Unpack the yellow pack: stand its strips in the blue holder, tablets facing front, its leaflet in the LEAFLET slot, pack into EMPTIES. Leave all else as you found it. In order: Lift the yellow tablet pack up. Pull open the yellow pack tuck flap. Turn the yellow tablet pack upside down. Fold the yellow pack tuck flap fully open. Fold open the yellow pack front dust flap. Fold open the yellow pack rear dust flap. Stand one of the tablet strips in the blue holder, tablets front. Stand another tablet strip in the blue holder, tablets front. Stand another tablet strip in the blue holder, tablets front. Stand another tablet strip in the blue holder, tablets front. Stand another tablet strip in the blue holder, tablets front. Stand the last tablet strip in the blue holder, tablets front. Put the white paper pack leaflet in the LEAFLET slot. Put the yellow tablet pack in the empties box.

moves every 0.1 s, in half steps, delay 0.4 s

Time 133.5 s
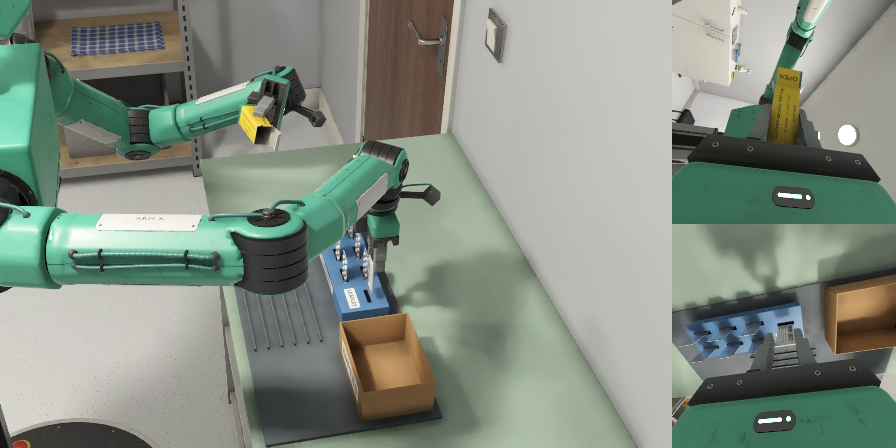C538 R523772572500600500522500402030e482696490 L467723610480481404520403515036e395771679

R492512497
R494522498
R497530498
R498534499
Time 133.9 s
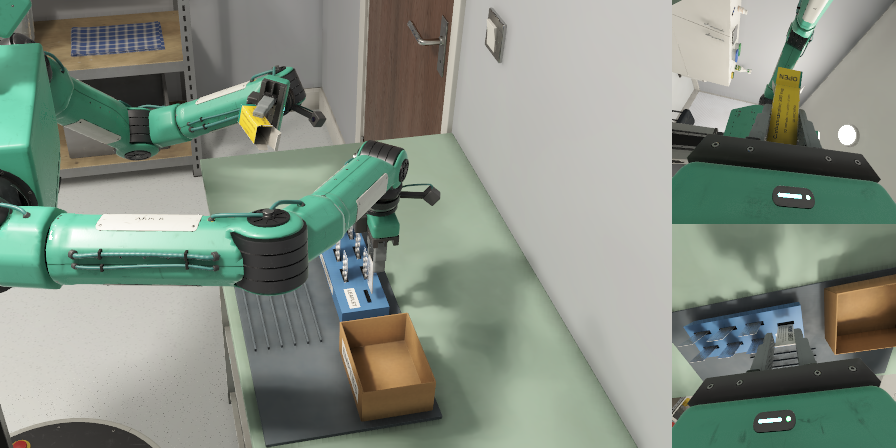C538 R523772572500600500522500402030e482696490 L467723610480481404520403515036e395771680

R498534499
R498526499
R498516499
hold
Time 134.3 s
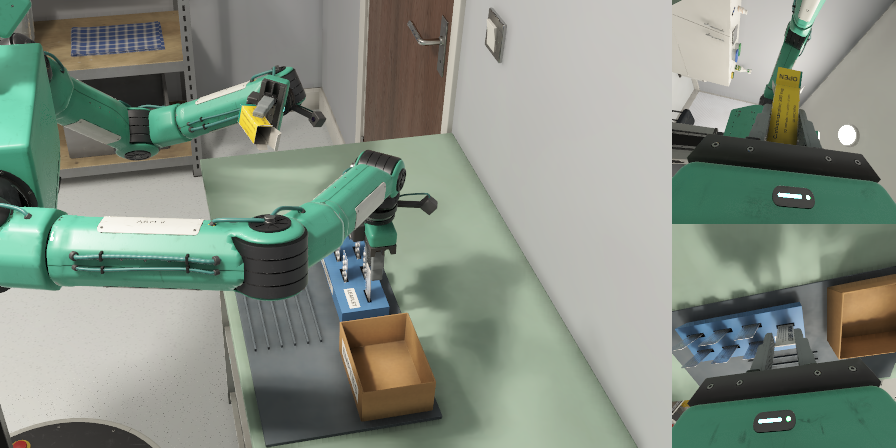C538 R522777572500600500522500402030e482698490 L467723610480481404520403515036e395771679

hold
hold
R500498497500500500520
hold
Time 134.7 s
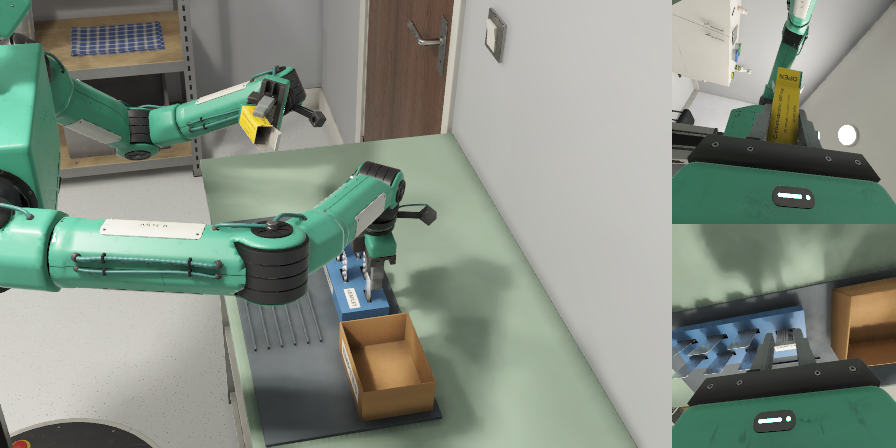C538 R522783572500600500522500403030e482702491 L467723610480481404520403515036e395771679

R497498498
hold
R498488499 L497498498502502497500
R498472499 L497500498507502490500
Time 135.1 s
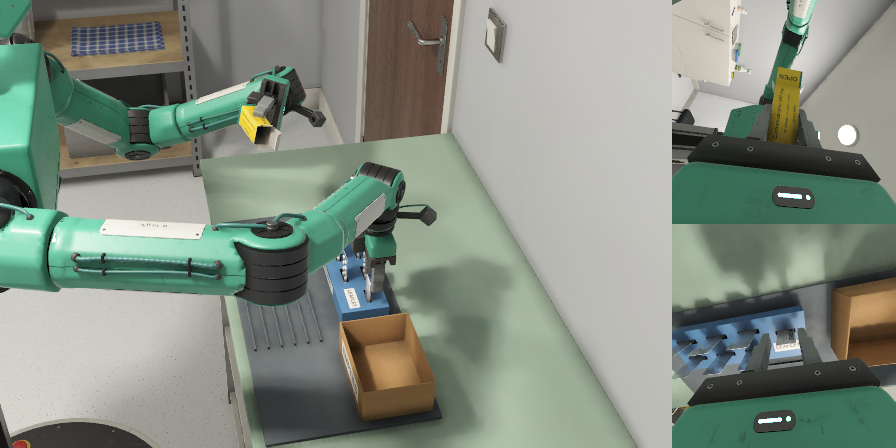C538 R522783572500600500522500403049e482702491 L467723610480481404520403515036e395771679

R495446494 L500502493514504481500
R490418483501498498500 L503506485523508469500
R482400464506492492500 L513508469528510459500
R471394441513482485500e479440400 L526508452530510455500
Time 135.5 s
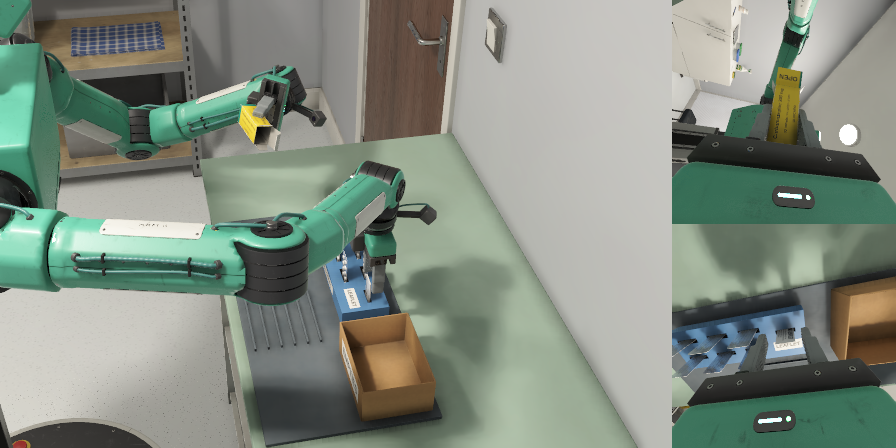C538 R522781572500600500522500403050e482702490 L467723610479482404519403514036e395771680

R464392421520474480500 L540508432533512455500
R458392409526468475500 L553508415533510455500
R452398403529462471500 L563510405532510457500
R450406403530460470500 L567512403532510457500
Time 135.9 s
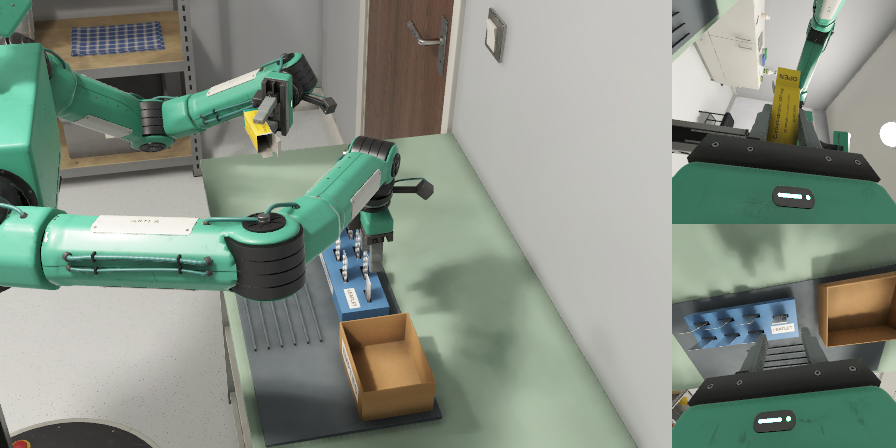C538 R520764567504600503526502404050e481693483 L470725606472504404494400497036e403766680

R450428403530462470500 L570520402532510454500
R450456403530462470500 L571532403532510454500
R448480405530462470500e377546370 L571546403532508454500e565458426
R448490405530462470500 L573560405532508454500
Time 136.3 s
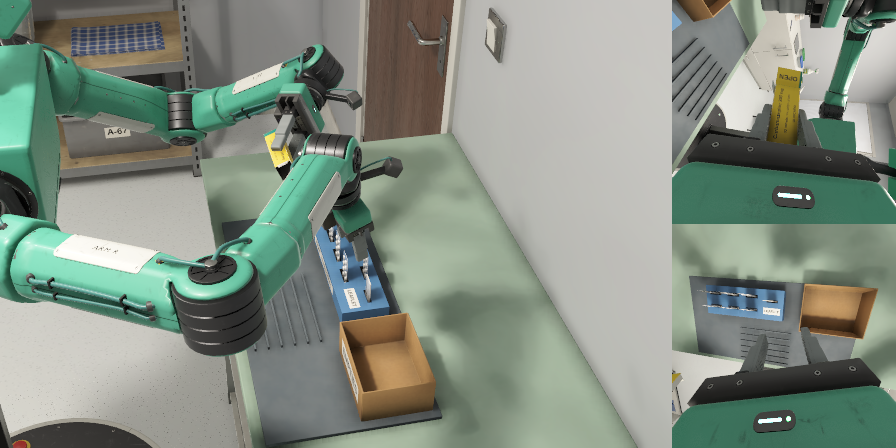C538 R511742548519595525551512415050e470684451 L482727587470536412462411477036e422756672

R447492406528462469500 L572572406532510454500
R446492405527460470500 L573580407532510454500
R448492412527462470500 L575584409532510454500
R454492421527464470500 L575586409532510454500
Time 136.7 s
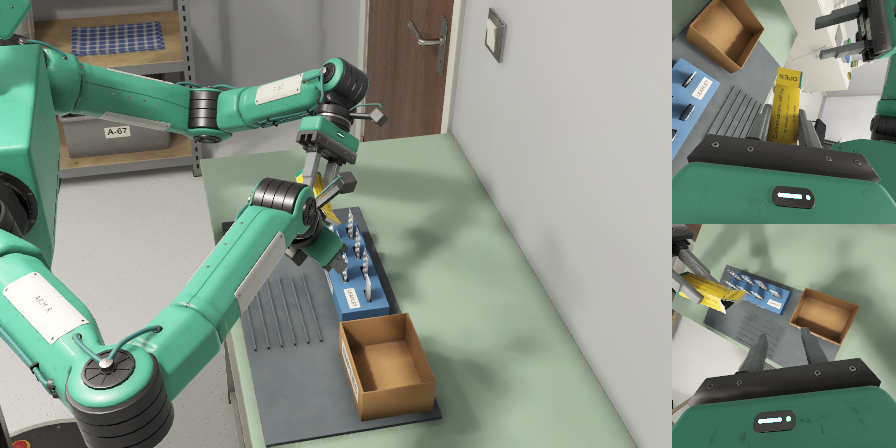C538 R500733528528581552575515436050e446691420 L497735566480564425432436463036e438745657

R464492438523470475500 L572580412528508456500
R477492461516478482500 L565570421522506464500
R486496482508486489500 L552556436516504475500
L536542452508502486500
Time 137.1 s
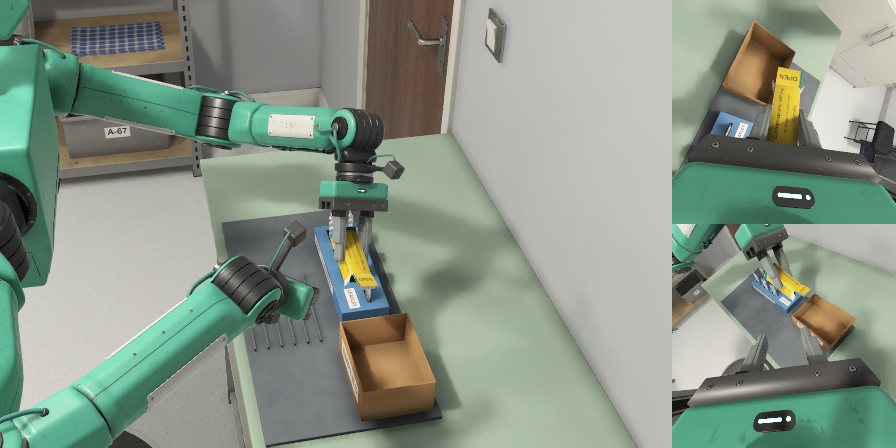C538 R489732508526561575592507462050e413700401 L513752545500583444413472459036e448738641

L521526468
L508514486
R496496502 L501504496
hold
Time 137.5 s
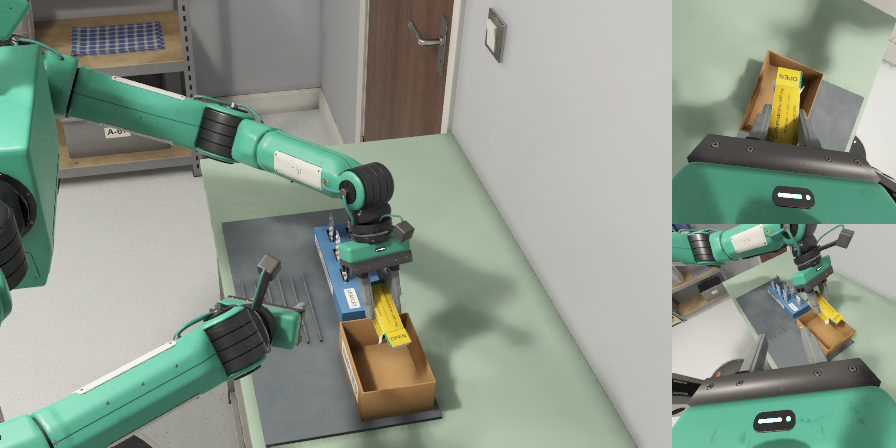C538 R485731500521550584597500476050e399702398 L525765530516588456408497461036e452733622

hold
hold
hold
R498498503
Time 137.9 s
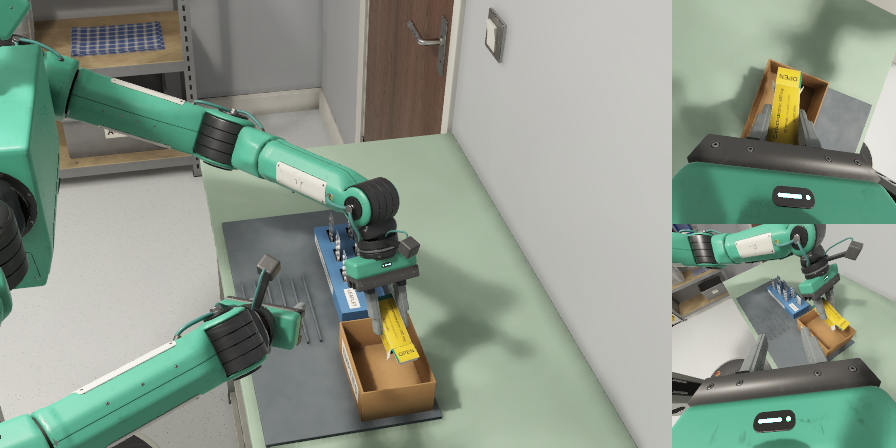C538 R485731500521550584597500476050e399702398 L528769526518588457408500462036e452733616

R496498505 L496498505
R496498505 L497498508
hold
L496496502
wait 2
L497506500
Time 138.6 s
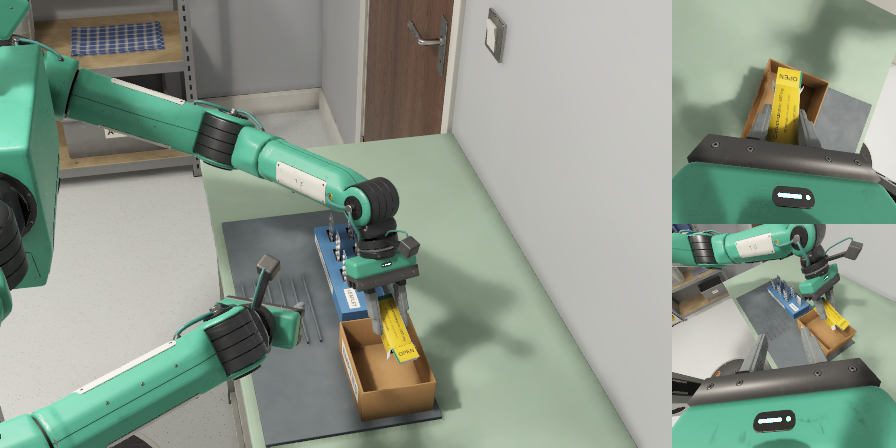C538 R485731500521550584597500476050e399702398 L528769526518588456408500461036e452733617

L496518499
L494540495500502500500
L492558491e488530479
L492572491501502498500
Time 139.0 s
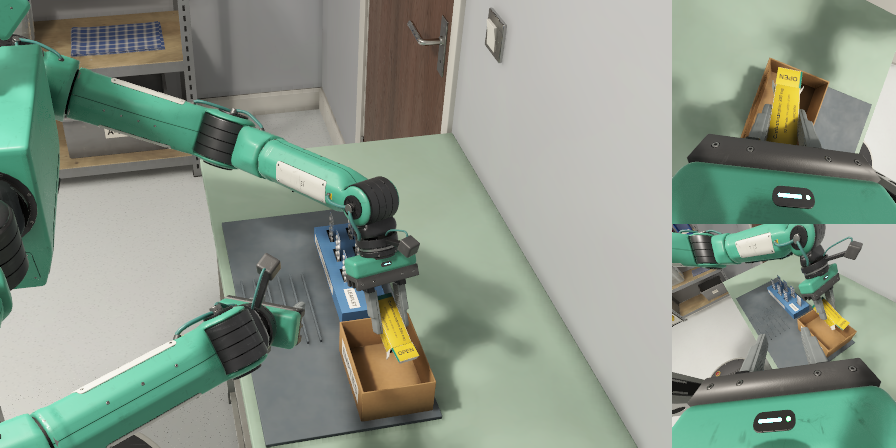C538 R485731500521550584597500476050e399702398 L528769526518588456408499461036e452733617

L492572494
L494554498
L496534502
L498516503
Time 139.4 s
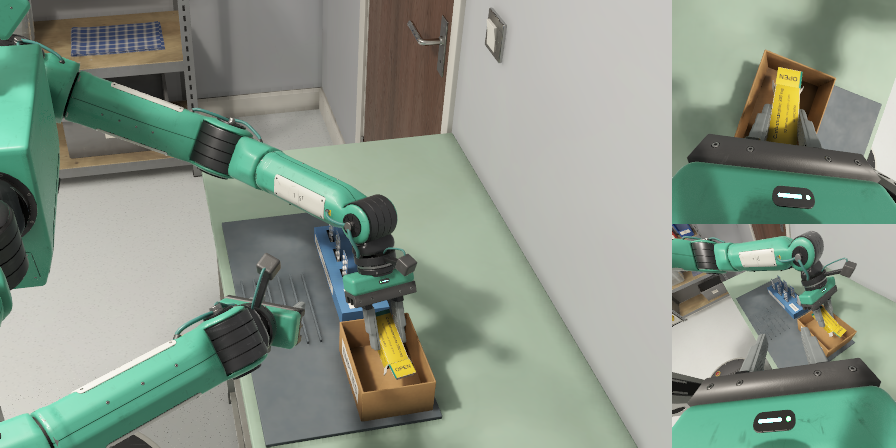C538 R485731501521550584597500476050e399702398 L527779525517588456407499462036e451737615

hold
hold
hold
hold
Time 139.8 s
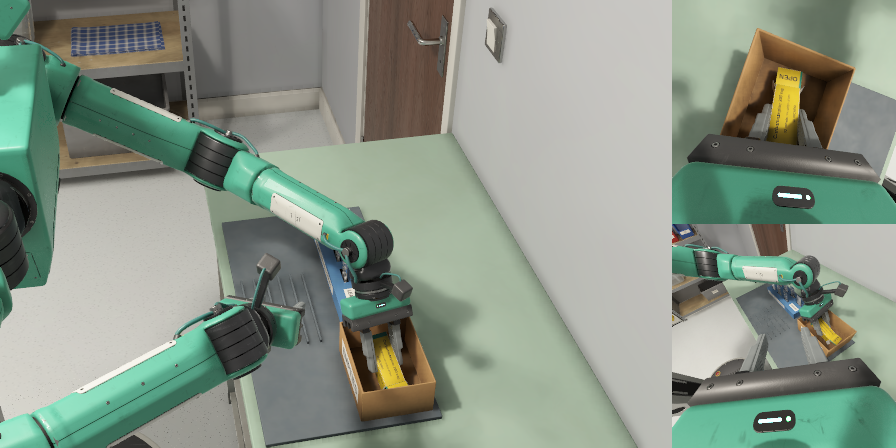C538 R485731500521550584597500476050e399702398 L526790524518588457407500463036e448742613

hold
hold
L497496500500500500520
hold
hold
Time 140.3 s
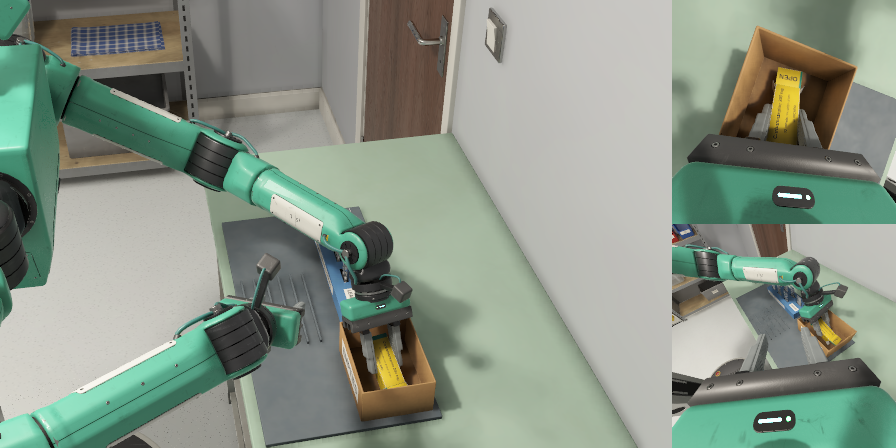C538 R485731500521550584597500476050e399702398 L526790524518588457407500463036e448743613

hold
L498490503
L498474503
L495448504
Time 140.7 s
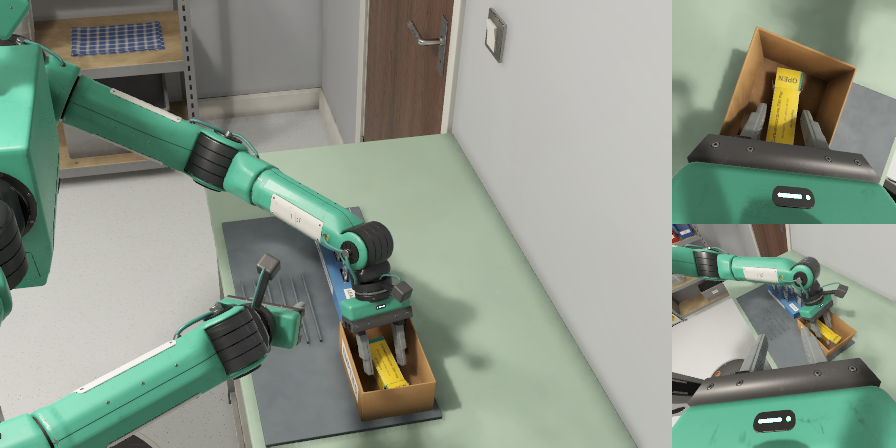C538 R485731501521550584597500476050e399702398 L526790524518588457407500463056e448742613

L491418506
L479400519
L464394535e508478553
L451410546e502490561
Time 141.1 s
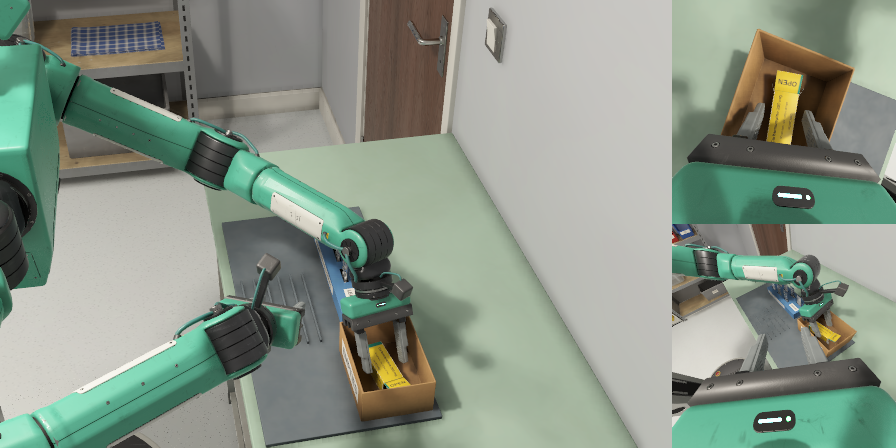C538 R485731500521550584597500476050e399702398 L526789524517588457407500463056e449742613

L449434549e497496562
L458462541e493502550
L471486526
L483498513
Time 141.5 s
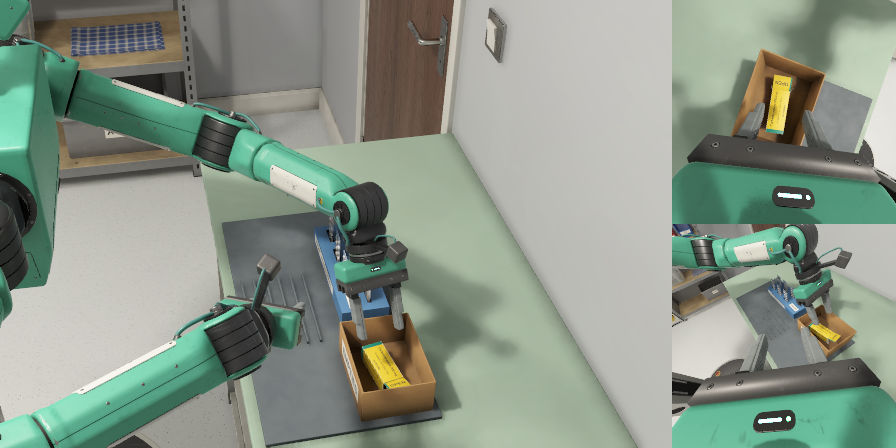C538 R485731500521550584597500476050e399702398 L522769528518588457407500463056e451736622

hold
hold
hold
hold
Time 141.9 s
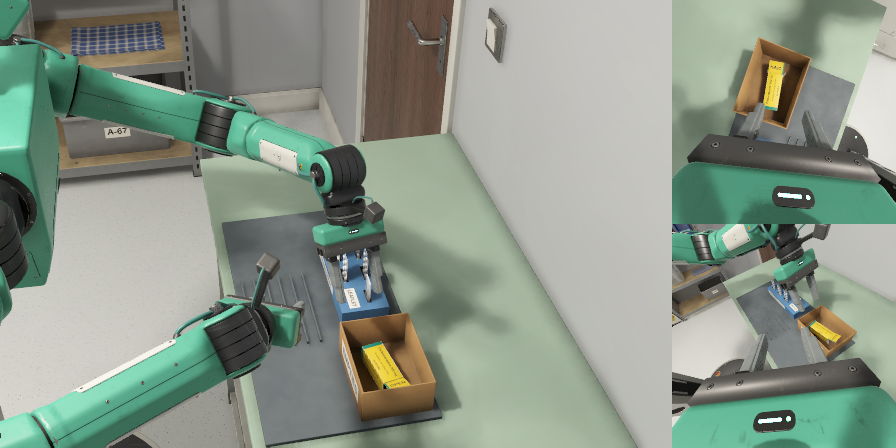C538 R485731501521550584597500476050e399702398 L514760536518588457407501463056e450736633

hold
hold
hold
hold
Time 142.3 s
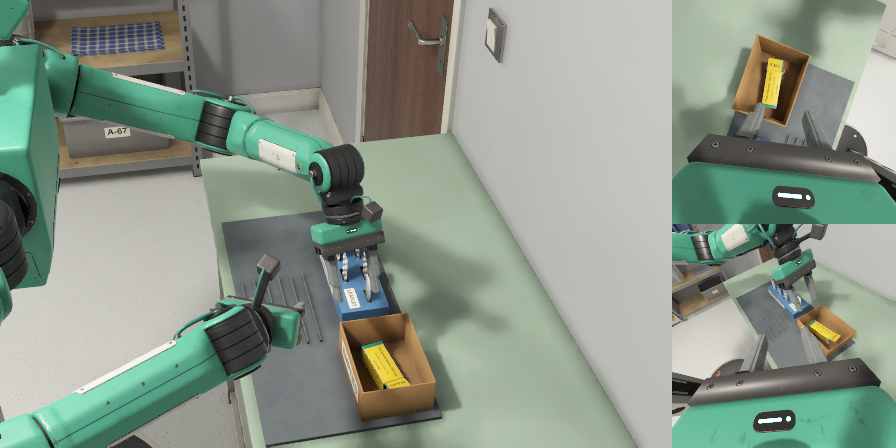C538 R485731500521550584597500476050e399702398 L514760537518588457407500463056e450737634

hold
hold
hold
hold
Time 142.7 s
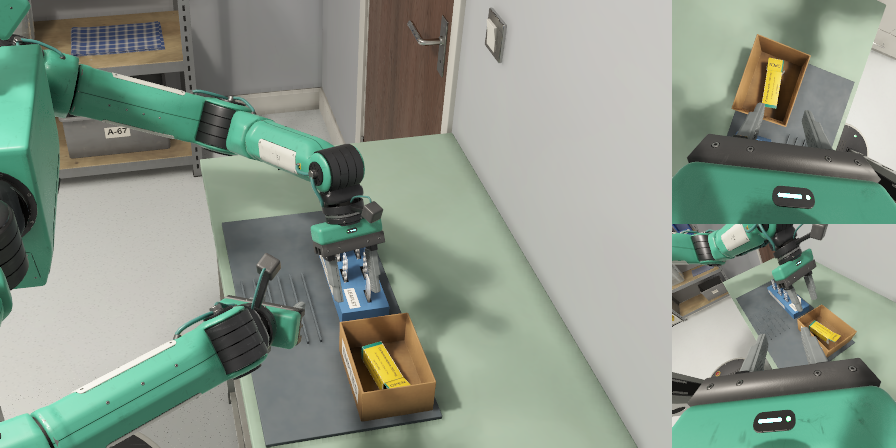C538 R485731501521550584597500476050e399702398 L514760537518588457407500463056e450737634

done
